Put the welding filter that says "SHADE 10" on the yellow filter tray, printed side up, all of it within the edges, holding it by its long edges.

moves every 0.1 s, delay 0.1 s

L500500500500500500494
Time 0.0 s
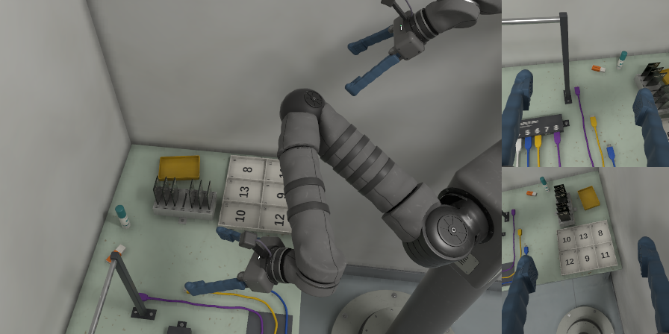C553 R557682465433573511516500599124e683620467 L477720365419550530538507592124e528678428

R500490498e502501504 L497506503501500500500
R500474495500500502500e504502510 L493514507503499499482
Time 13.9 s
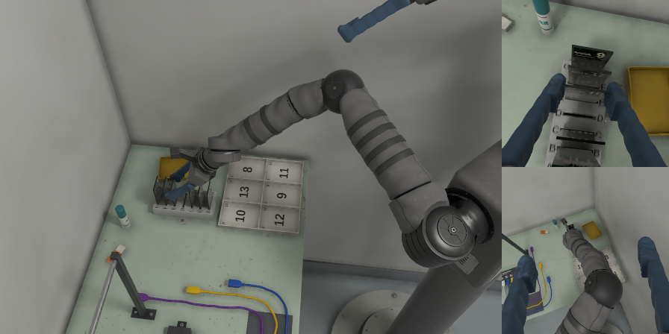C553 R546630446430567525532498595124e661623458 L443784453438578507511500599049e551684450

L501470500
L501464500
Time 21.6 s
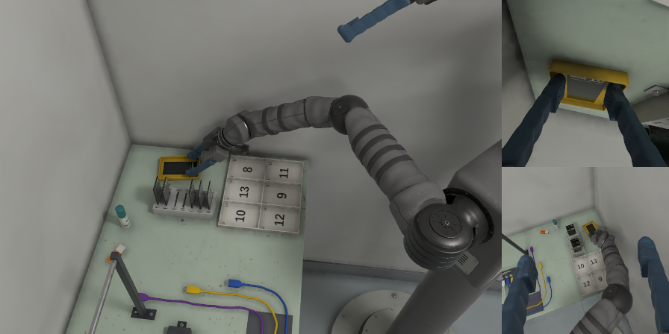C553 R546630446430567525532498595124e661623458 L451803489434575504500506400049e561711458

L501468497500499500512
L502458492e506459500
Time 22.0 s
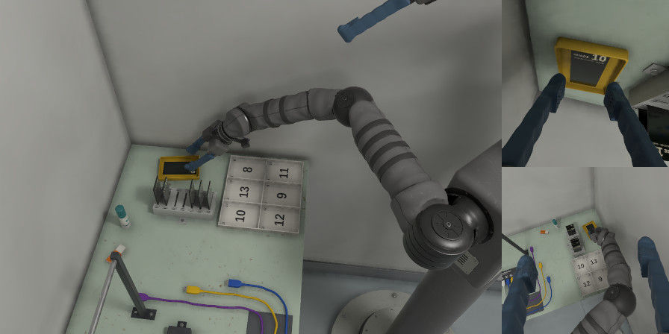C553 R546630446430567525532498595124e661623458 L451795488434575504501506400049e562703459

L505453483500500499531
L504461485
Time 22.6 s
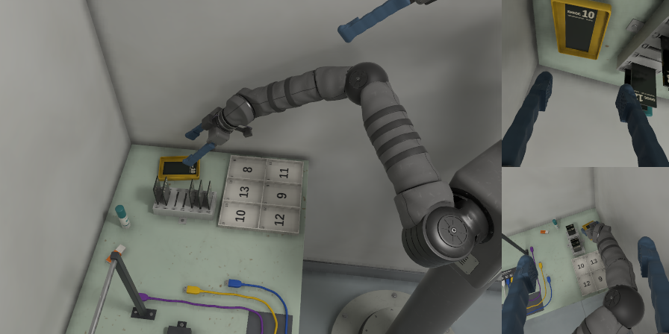C553 R546630446430567525532498595124e661623458 L453774481434575504501506400080e566684456

hold
hold
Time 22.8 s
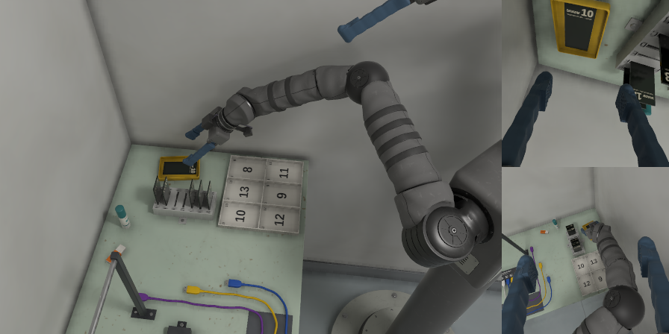C553 R546630446430567525532498595124e661623458 L453774481435575504501506400080e566684456

hold
hold
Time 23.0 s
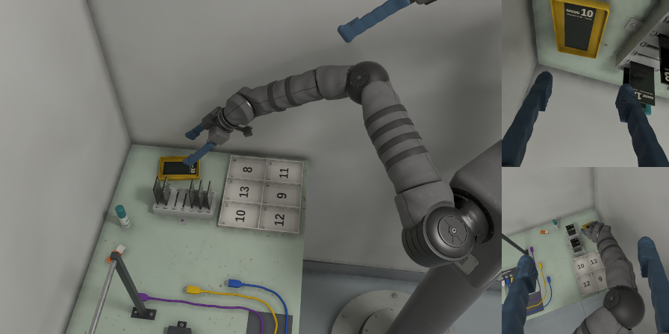C553 R546630446430567525532498595124e661623458 L453774481435575504501506400080e566684456

hold
hold
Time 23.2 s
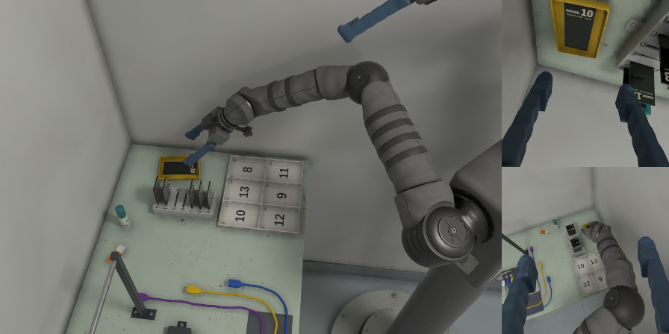C553 R546630446430567525532498595124e661623458 L453774481435575504501506400080e566684456

hold
hold
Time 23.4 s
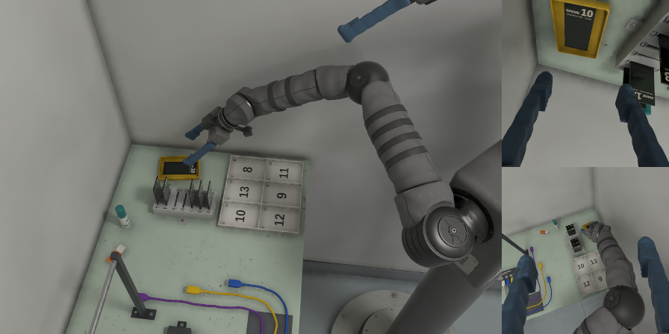C553 R546630446430567525532498595124e661623458 L453774481435575504501506400080e566684456

done
